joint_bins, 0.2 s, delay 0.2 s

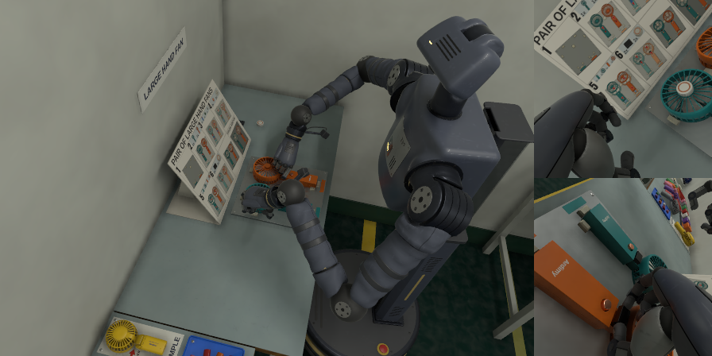R joints 14 61 -46 113 76 -41 -56, 395 -210 33, 21 0 -98, 14 99 3, 10, tips 18 29 107, 18 64 108, 7 45 63, -10 43 56, -22 42 51. L joints 25 22 -42 119 22 -83 22, 470 43 137, 3 -2 -100, -87 50 -3, 21, tips 17 -22 107, 17 -72 108, 6 -43 74, -10 -40 66, -21 -39 60. Torso joints 750. Base. Camera 439 779 1169, 1 -64 -76, -100 -8 6

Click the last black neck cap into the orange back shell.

128 127 128 126 128 129 127 0 128 128 128 128 128 128 128 128 128 128 128 128 128 128 128 128 128 128 128 128 128 128 57 128 128 128 128 128 128 128 128 128 128 128 128 128 128 128 128 128 128 128
